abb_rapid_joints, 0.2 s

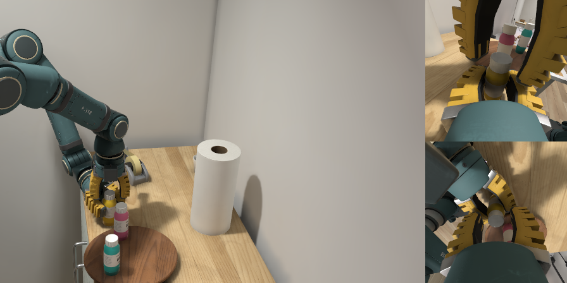R joints -44 51 -14 90 -7 51 132, 515 115 995, 0 0 -100, 100 -8 0, 48. L joints 28 45 8 119 81 57 11, 515 110 952, 35 -92 -18, -93 -36 0, 31. Torso joints 116. Camera 391 -936 1725, 30 83 -47, 95 -29 10
T_ROB_R: MoveAbsJ [-43.6,50.6,-14.5,90.4,-7.0,51.1,132.5], vmax, fine, tool0;
T_ROB_R: g_MoveTo 47.6;
T_ROB_L: MoveAbsJ [27.7,45.0,8.2,119.1,81.1,56.6,11.4], vmax, fine, tool0;
T_ROB_L: g_MoveTo 31.1;
Set_torso [115.6];

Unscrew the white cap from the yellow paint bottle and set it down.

T_ROB_R: g_MoveTo 7.7;
T_ROB_L: g_MoveTo 0.1;
